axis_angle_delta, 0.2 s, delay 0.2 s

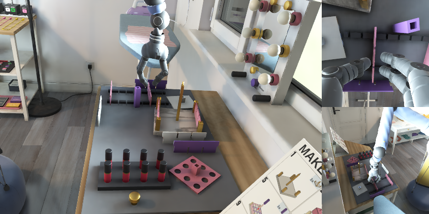R 618 -692 856, -4 3 -100, -71 71 5, 18, tips 0 -21 177, 15 19 178, -15 19 178. Base. Camera -218 -1344 1337, 71 49 -50, 62 -78 11

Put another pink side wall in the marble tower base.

position: 0.1 -0.1 -1.0; rotation: 0.36 -0.93 -0.11 0.8; gripper: 1.8; thumb: 0.0 0.0 0.0; index: 0.0 0.0 0.0; middle: 0.0 0.0 0.0
base: 0.0 0.0 0.0
